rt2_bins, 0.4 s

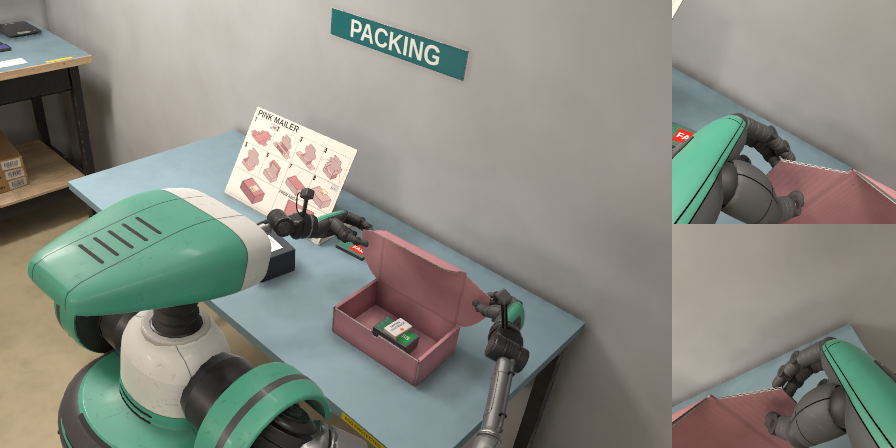R 697 -169 1039, 32 88 -35, 94 -34 0, 22, tips 15 29 125, 24 66 125, 7 65 126, -10 40 66, -22 39 60. L 686 171 1038, 38 -86 -34, -92 -40 0, 27, tips 15 -25 124, 24 -68 125, 6 -68 125, -10 -40 66, -21 -39 59. Base. Camera -340 -645 1911, 63 56 -54, 70 -72 6

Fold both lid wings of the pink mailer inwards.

0 128 128 128 128 128 128 243 128 134 128 128 123 128 128 122 128 128 128 128 128 128 128 128 128 128 128 128 128 209 128 126 128 128 132 128 128 132 128 128 128 128 128 128 128 128 128 128
